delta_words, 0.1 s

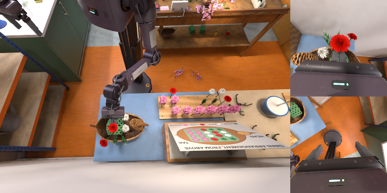R -531 424 504, 0 100 0, -92 -1 39, 110. L -181 731 118, -6 72 -69, -99 -10 -2, 2. Base. Camera 960, -2 92 38, 100 2 0

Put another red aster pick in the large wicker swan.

R away 1 tipaway 0 L down 10 near 2 tipaway 0 close 2 B500500500
